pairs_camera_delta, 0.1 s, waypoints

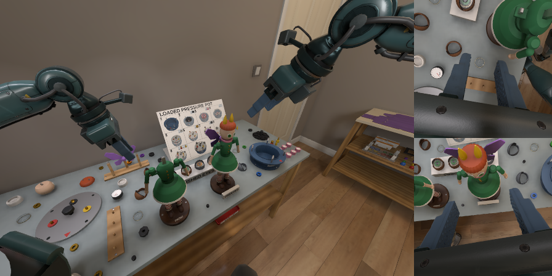R 147 -79 371, -35 43 83, 80 -33 50, 65. L -231 42 408, 25 71 65, 53 46 -71, 31. Base. Camera 1287, 0 -84 -54

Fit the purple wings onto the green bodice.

R: position x=-1 y=+0 z=+1 rotation rx=-0.1 ry=-0.4 rz=-0.1 | L: position x=-63 y=-5 z=+50 rotation rx=+2.0 ry=+1.4 rz=-2.1 | base forward=+0 left=+0 turn_left=+0.0
